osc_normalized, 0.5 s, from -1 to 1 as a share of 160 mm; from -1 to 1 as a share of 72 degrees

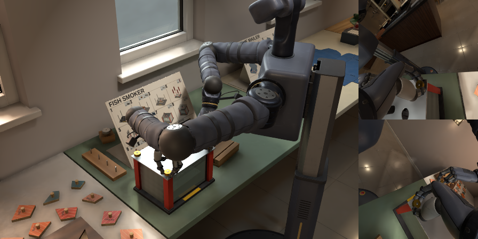R 264 109 184, 0 0 -100, -8 100 0, 17, tips 15 31 124, 24 63 125, 6 63 125, -10 41 57, -22 42 51. L 352 313 184, 0 -1 -100, 100 8 0, 17, tips 17 -30 125, 24 -62 125, 6 -63 125, -10 -41 57, -21 -41 52. Base. Camera -74 1307 1062, 30 -79 -53, -94 -35 -1

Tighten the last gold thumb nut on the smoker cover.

[-0.005, 0.006, 0.001, 0.004, -0.001, -0.664, 0.95, 0.000, 0.000, 0.000, 0.000, 0.000, 0.000, 0.000, 0.000, 0.000, 0.001, 0.008, -0.005, 0.000, 0.000, 0.000, 0.002, -0.002, -0.001, -0.004, 0.000, -0.664, 0.96, 0.000, 0.000, 0.000, 0.000, 0.000, 0.000, 0.000, 0.000, 0.000, -0.002, -0.007, -0.003, -0.002, -0.006, -0.005, 0.000, 0.000, 0.000]
